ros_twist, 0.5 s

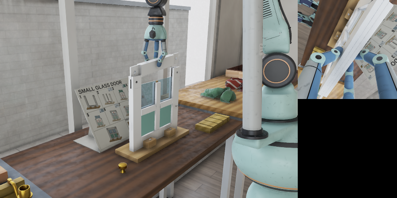R 364 228 367, -1 1 -100, 97 26 -1, 23, tips 0 -18 150, 11 15 145, -16 15 147. Base. Camera -501 882 525, 78 -56 -28, -58 -81 1

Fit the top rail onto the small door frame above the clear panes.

twist: {linear: {x: 0.001, y: -0.001, z: -0.005}, angular: {x: -0.01, y: 0.03, z: 0.00}}
gripper: {position: 0.008}
thumb: {thumb_x: 0.000, thumb_y: 0.000, thumb_z: 0.000}
index: {index_x: 0.000, index_y: 0.000, index_z: 0.000}
middle: {middle_x: 0.000, middle_y: 0.000, middle_z: 0.000}
cmd_vel: {linear: {x: 0.000, y: 0.000}, angular: {z: 0.000}}
